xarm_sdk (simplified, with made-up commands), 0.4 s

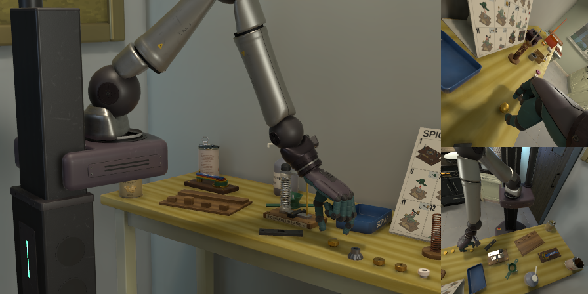R 410 -346 819, 0 1 -100, 42 -91 -1, 23, tips 15 21 125, 15 73 126, 6 43 74, -10 40 66, -21 39 59. Base. Camera -663 -1308 1281, 60 77 -19, 79 -62 0
arm.set_servo_cartesian([410.0, -346.2, 819.5, -179.6, -0.1, 24.9])
arm.set_gripper_position(200)
arm.move_thumb(15.0, 20.5, 124.5)
arm.move_index(15.1, 73.3, 125.6)
arm.move_middle(6.3, 43.0, 74.5)
arm.move_ring(-9.8, 40.3, 65.7)
arm.move_little(-21.4, 39.1, 59.4)
base.move(0.0, 0.0, 0.0)

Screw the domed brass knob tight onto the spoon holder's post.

arm.set_servo_cartesian([409.2, -345.9, 817.2, -179.7, -0.1, 25.0])
arm.move_thumb(15.1, 20.6, 124.5)
arm.move_index(15.0, 72.8, 125.6)
arm.move_middle(6.6, 43.2, 74.4)
arm.move_ring(-9.8, 40.2, 65.2)
arm.move_little(-21.7, 39.5, 58.7)
base.move(0.0, 0.1, 0.0)
